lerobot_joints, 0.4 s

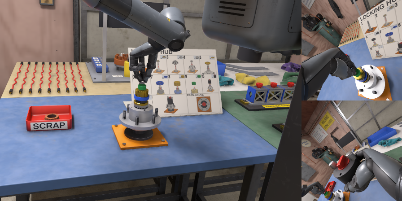R joints -67 62 12 125 12 30 114, 349 -352 345, 41 88 -26, 91 -42 0, 77, tips 10 1 123, 28 93 125, 6 95 125, -17 95 121. L joints 72 42 -103 121 29 -84 125, 477 19 226, 1 0 -100, -97 -26 -1, 0, tips 17 -40 124, 24 -53 125, 6 -52 125, -13 -40 67. Torso joints 908. Base. Camera -294 539 505, 76 -55 -36, -56 -83 8
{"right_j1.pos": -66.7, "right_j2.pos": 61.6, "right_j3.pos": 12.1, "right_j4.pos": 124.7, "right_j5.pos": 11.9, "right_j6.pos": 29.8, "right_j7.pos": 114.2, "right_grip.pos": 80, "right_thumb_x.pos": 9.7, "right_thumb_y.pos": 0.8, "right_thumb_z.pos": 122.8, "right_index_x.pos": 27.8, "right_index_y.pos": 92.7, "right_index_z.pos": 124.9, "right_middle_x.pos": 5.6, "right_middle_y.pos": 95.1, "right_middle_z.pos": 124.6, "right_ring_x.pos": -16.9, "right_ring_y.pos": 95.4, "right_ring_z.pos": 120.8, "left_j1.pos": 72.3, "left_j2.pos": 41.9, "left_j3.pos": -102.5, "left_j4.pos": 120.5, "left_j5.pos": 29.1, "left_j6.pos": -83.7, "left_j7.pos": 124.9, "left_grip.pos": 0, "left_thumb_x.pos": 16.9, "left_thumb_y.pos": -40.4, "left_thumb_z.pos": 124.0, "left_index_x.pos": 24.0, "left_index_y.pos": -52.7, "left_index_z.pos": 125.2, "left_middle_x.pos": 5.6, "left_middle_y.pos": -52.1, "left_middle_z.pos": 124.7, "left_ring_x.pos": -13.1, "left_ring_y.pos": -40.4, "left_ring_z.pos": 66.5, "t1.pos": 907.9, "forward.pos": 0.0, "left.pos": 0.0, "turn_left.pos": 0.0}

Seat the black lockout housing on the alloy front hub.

{"right_j1.pos": -67.1, "right_j2.pos": 61.5, "right_j3.pos": 12.5, "right_j4.pos": 125.0, "right_j5.pos": 11.9, "right_j6.pos": 29.8, "right_j7.pos": 114.3, "right_grip.pos": 64, "right_thumb_x.pos": 18.5, "right_thumb_y.pos": 43.0, "right_thumb_z.pos": 118.7, "right_index_x.pos": 26.8, "right_index_y.pos": 68.6, "right_index_z.pos": 124.8, "right_middle_x.pos": 4.6, "right_middle_y.pos": 82.1, "right_middle_z.pos": 123.6, "right_ring_x.pos": -15.9, "right_ring_y.pos": 89.3, "right_ring_z.pos": 121.1, "left_j1.pos": 70.9, "left_j2.pos": 41.5, "left_j3.pos": -103.4, "left_j4.pos": 118.6, "left_j5.pos": 27.5, "left_j6.pos": -82.4, "left_j7.pos": 125.0, "left_grip.pos": 0, "left_thumb_x.pos": 16.9, "left_thumb_y.pos": -44.0, "left_thumb_z.pos": 122.7, "left_index_x.pos": 23.9, "left_index_y.pos": -49.2, "left_index_z.pos": 124.2, "left_middle_x.pos": 5.6, "left_middle_y.pos": -50.7, "left_middle_z.pos": 124.0, "left_ring_x.pos": -13.2, "left_ring_y.pos": -40.5, "left_ring_z.pos": 62.0, "t1.pos": 908.2, "forward.pos": 0.0, "left.pos": 0.0, "turn_left.pos": 0.0}
